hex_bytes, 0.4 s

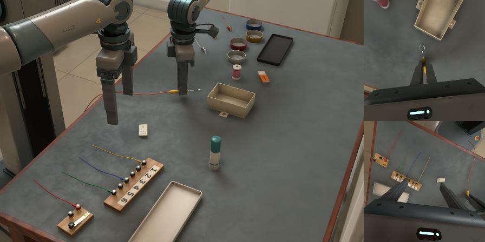R -137 704 919, 1 100 -1, 21 1 98, 109. L 13 839 1175, 0 100 0, 14 0 -99, 10. Camera 1653, 1 63 77, 100 -1 0

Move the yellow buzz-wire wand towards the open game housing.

9B7C008C77FA7F75C92F0A115698027F77EB42BF15
